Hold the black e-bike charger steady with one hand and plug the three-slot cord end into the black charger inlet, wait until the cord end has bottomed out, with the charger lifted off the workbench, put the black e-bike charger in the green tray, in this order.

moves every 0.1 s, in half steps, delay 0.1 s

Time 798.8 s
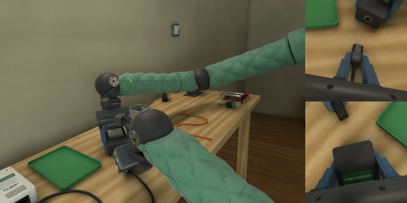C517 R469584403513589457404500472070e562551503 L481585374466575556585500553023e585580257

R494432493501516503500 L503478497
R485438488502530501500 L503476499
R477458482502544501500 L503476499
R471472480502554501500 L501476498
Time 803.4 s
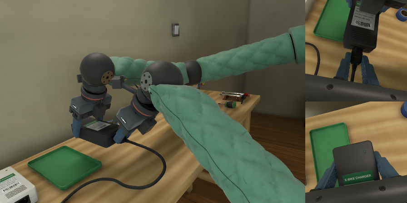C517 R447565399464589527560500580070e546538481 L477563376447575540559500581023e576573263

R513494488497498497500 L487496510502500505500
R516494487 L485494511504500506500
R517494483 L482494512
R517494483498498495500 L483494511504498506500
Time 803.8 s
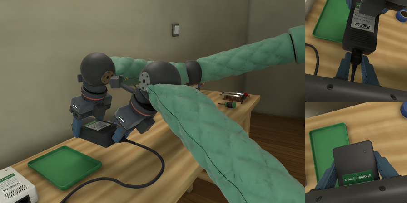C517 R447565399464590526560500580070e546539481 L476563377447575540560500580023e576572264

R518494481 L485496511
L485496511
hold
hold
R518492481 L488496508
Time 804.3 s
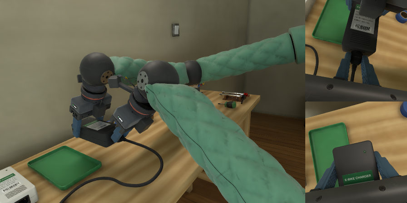C517 R447565399465590526560500580070e546539481 L476562377447575540559500581023e575572265

R515492484499496497500 L491496507502500505500
R511492489 L494498504
R507494492500498500500 L499498502501500503500
R502494494 L503498499500500500500
R501494498 L503498499e500506511
L503498499e500508511
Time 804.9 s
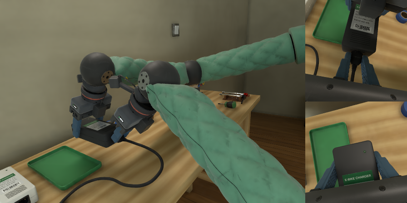C517 R447565399464590526560500580070e546539481 L476562377446575539559500581023e575572264

R503492499500500500500 L505498498
hold
hold
hold
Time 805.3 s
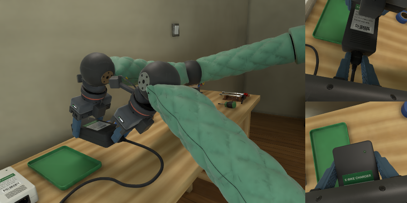C517 R447565399464589527559500580070e546538481 L476563377446574540559500581023e576573265

L503498497499500497523
hold
L503498497498502499500
R503494499 L503496499
L505492498
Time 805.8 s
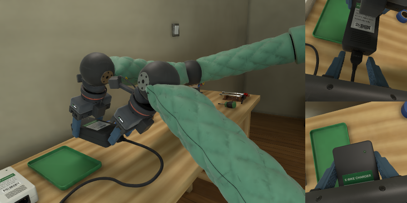C517 R447565399464589527559500580070e546538481 L476563377446575539559500581046e576573265

L508490497
L513482490
L522468483
R501492496 L536450473
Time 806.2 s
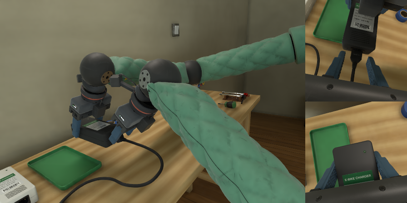C517 R446565399464589527559500580070e546538481 L477561376447575539559500580046e576572264

R495492496 L548438465
R483492493500496500500 L557428458
R466492489498494499500 L567420451
R446496485499492497500 L567422451
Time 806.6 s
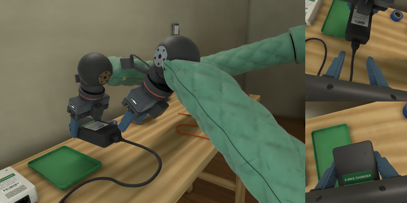C517 R444565399463589526558500581070e545538480 L487549370446575539559500581046e577568257

R430500481499488497500 L559430454
R424508479500486500500 L545448466
R429518483499488502500 L529466481
R441524485498490499500 L516480491
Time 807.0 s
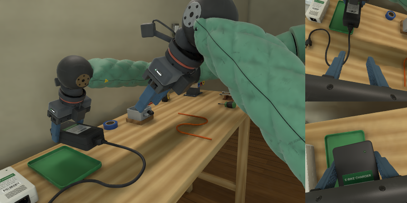C517 R432566396463590524553499585070e541535470 L498536361446575539559500581046e579563248

R461526489498494499500 L508490497
R479522494500496500500
R493516497
R502506501
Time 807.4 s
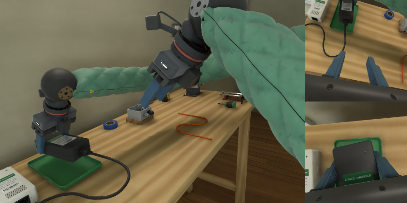C517 R420573393461590521548500588070e539536462 L500533359447575539559500581046e579562247

R504500500498500499500
hold
L503498499
hold
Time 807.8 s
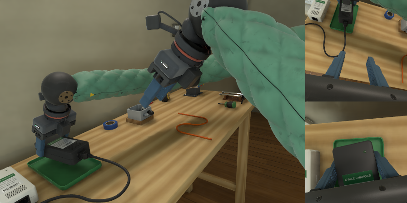C517 R420575393461590521547500588070e539536462 L501533359447575539559500580046e579562247

R503496499
R503502499
R505512498
R505524498
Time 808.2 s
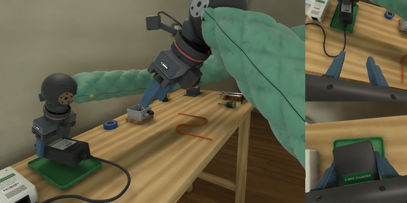C517 R419577393461590521547500588070e539537462 L501533359447575539559500580046e579562247

R504528500
R504526500
R503516499
R503504499 L503496499
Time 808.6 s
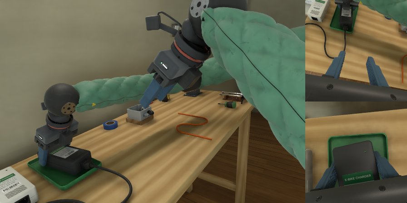C517 R420584393461590521547500588070e540540462 L500533359447575539559500580046e579562247

hold
R504496500
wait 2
R503500499500500500514
R503500499500500500509
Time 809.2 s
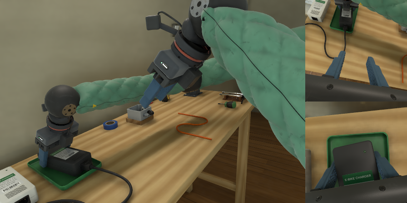C517 R420584393461590521547500588070e540540462 L500533359447575539559500580046e579562247

hold
hold
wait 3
R502494501
R502488501
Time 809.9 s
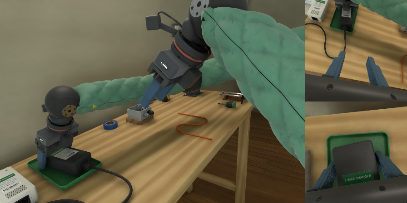C517 R420585393461590521547500588079e540541461 L500533359447575539559500580046e579562247

R503480499
R503464499
R503444499
R508426501500500500518
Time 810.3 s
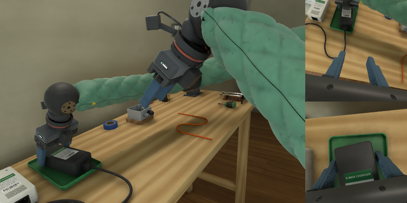C517 R420581393461590521547500588079e540539462 L500533359447575539559500580046e579562247

R521416502
R533412504
R545414507
R549426506
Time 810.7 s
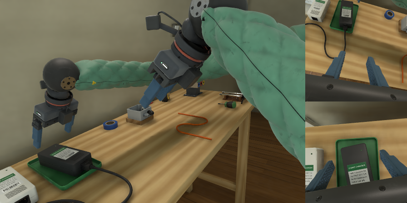C517 R423564393461590521547500588097e539532466 L501533359447575539559500580046e579562247

R541446505
R527464502
R514482501
hold
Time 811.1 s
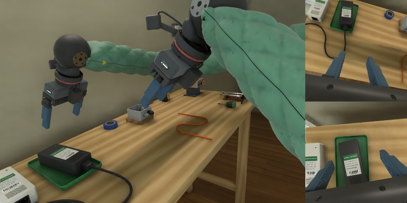C517 R432552395461590521547500588097e540529472 L501533359447575539559500580046e579562247

hold
R503496499
hold
hold
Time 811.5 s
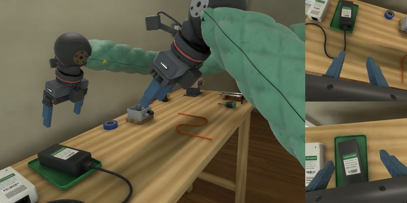C517 R432552395461590521547500588097e540529472 L500533359447575539559500580046e579562247

hold
hold
hold
hold
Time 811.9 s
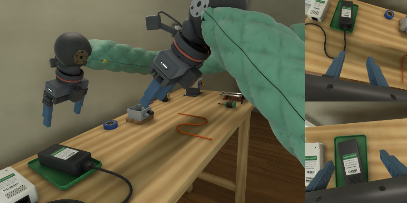C517 R432552395461590521547500588097e540529472 L500533359447575539559500580046e579562247

hold
hold
hold
hold
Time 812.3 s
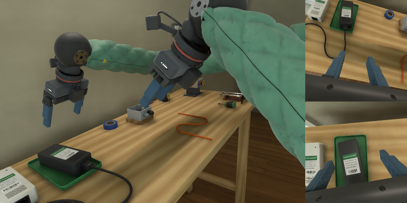C517 R432552395461590521547500588097e540529472 L500533359447575539559500580046e579562247

hold
hold
hold
hold
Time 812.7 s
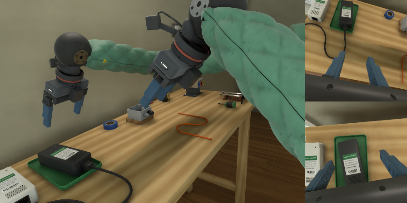C517 R432552395461590521547500588097e540529472 L500533359447575539559500580046e579562247

done
